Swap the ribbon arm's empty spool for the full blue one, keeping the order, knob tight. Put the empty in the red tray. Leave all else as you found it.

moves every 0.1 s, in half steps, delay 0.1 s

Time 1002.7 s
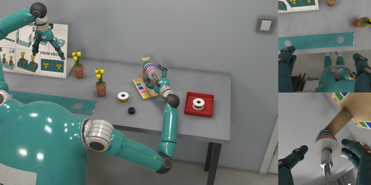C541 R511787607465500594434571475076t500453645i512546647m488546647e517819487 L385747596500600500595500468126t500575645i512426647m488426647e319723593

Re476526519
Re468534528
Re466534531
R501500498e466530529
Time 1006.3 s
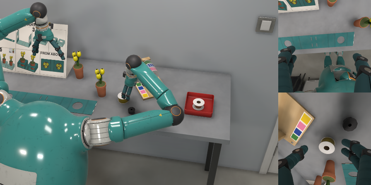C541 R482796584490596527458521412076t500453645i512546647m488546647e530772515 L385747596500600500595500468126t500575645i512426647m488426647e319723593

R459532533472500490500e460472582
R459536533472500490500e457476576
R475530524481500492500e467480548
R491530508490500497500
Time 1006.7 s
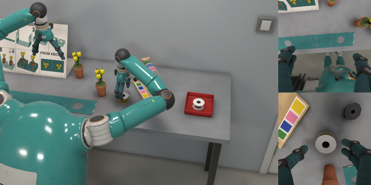C541 R472804591499600504459503409076t500453645i512546647m488546647e521766533 L385746596500600500595500468126t500575645i512426647m488426647e320724593

R499526502496500499500e497496503
R500526500
R500522500
R500524500500500500500
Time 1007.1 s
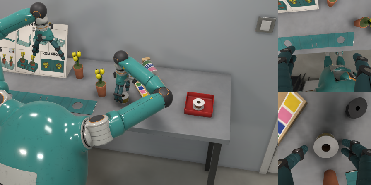C541 R472810592500600500459500409076t500453645i512546647m488546647e519765536 L385747596500600500595500468126t500575645i512426647m488426647e319723593

R500514500
hold
hold
R498504499t500505500i500496500m500496500
R500506497t500506500i500495500m500495500
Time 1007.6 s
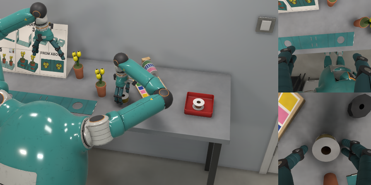C541 R472812592500600500459500409076t500453645i512546647m488546647e519767535 L385747596500600500595500468126t500575645i512426647m488426647e319723593

Rm500495500
R500502500t500505500i500495500m500495500
Rt500505500i500495500m500495500
Rt500505500i500495500m500495500
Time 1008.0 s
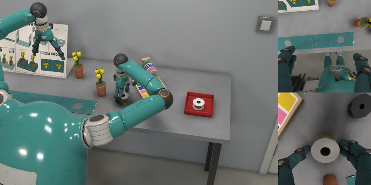C541 R472813591500600500459500409065t500459645i512541647m488541647e520767535 L385747596500600500595500468126t500575645i512426647m488426647e319723593

Rt500505500i500495500m500495500
Rt500505500i500495500m500495500
Rt500505500i500495500m500495500
Rt500504500i500495500m500495500
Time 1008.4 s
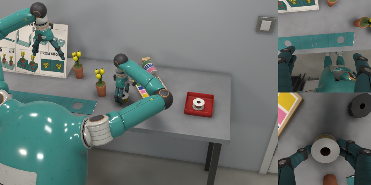C541 R472813591500600500459500409054t500465645i512536647m488536647e519767535 L385747596500600500595500468126t500575645i512426647m488426647e319723593

R500496500t500502500i500498500m500498500
R501484498502500501500t500508499i500494499m500494499
R504470495506500502500t500514497i500490498m500490498
R509456489515500504500t500516496i500488497m500488497
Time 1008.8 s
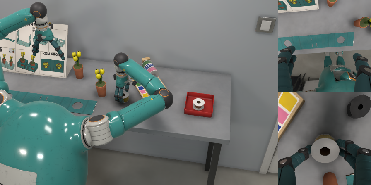C541 R472811591499600501459501409051t500466645i512534647m488534647e520767535 L385747596500600500595500468126t500575645i512426647m488426647e319723593

R517450480520500507500t500517496i500487498m500487498
R531452469524500509500e543468421
R544460463527500512500i500487498
R548468464529500512500
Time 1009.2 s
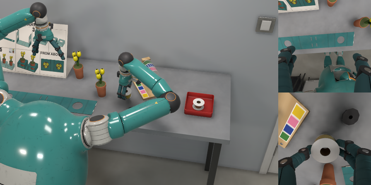C541 R476802587495599515458511410049t500467645i512533647m488534646e526761524 L385747596500600500595500468126t500575645i512426647m488426647e319723593

R548478467529500512500
R546482476528500513500
R542486481527500512500
R540488484528500510500
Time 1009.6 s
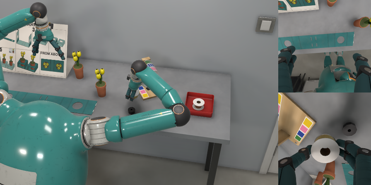C541 R487796581485591538456529415049t500467645i512533647m488534647e534755498 L385747596500600500595500468126t500575645i512426647m488426647e319723593

R538488485529500512500
R539488488529498512500
R540488489529498512500
R539490491529500512500e462442437
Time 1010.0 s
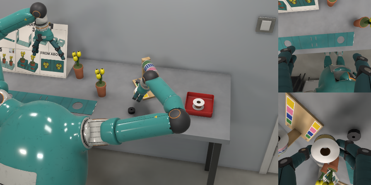C541 R495793578478579557454543422049t500467645i512533647m488534647e530740476 L385747596500600500595500468126t500575645i512426647m488426647e319723593

R540490492529500512500
R542492493529500512500
R542492496531500510500
R541496498531500510500
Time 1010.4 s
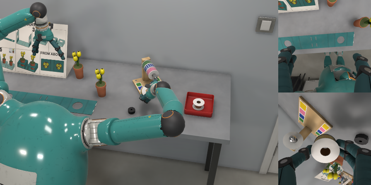C541 R504791577472563572450555433049t500467645i512533647m488533647e523731464 L385746596500600500595500468126t500575645i512426647m488426647e319723593

R537496500529500512500
R533498501528500510500
R529498503528500510500
R523498506529500512500
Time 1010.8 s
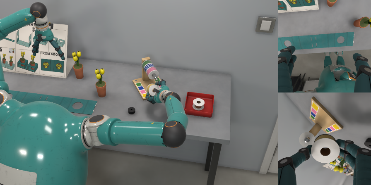C541 R512789577468543584445564446049t500467645i512533647m488533647e524738458 L385747596500600500595500468126t500575645i512426647m488426647e319723593

R521498510529500512500
R517500511529500509500
R511500515531500510500
R511500525529498512500e515528528
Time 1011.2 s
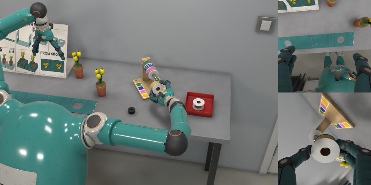C541 R516788579466524591440569459049t500467645i512533647m488533647e526749456 L385747596500600500595500468126t500575645i512426647m488426647e319723593

R514498533528498510500e519496555
R514498530520500507500e517474558
R510498522515502504500
R507498511
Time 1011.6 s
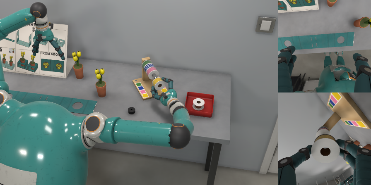C541 R519787586464502593435571473048t500467645i512533647m488533647e530750466 L385746596500600500595500468126t500575645i512426647m488426647e319724593

R503502503502502501500
hold
hold
hold
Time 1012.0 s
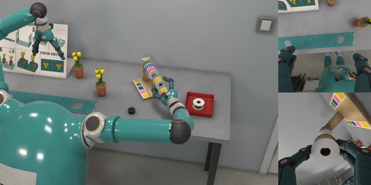C541 R519787586465500594434571475048t500467645i512533647m488533647e530748469 L385747596500600500595500468126t500575645i512426647m488426647e319723593

R497500503
R495500506
R495500506
R496500507
R496500507
